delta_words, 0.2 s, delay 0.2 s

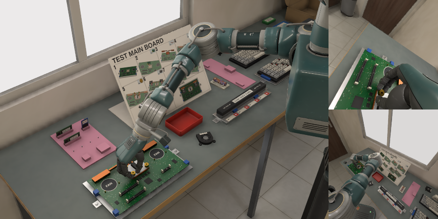R -102 949 855, 8 100 5, -85 9 -51, 11, tips 15 33 124, 24 59 125, 6 60 126, -10 43 56, -22 41 51. Base. Camera 1802, 0 63 78, 100 0 0

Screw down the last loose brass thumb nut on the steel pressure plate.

R up 2 near 1 ccw 32 open 5t500497500i500503500m500502499r500500501l501499501 B500500500
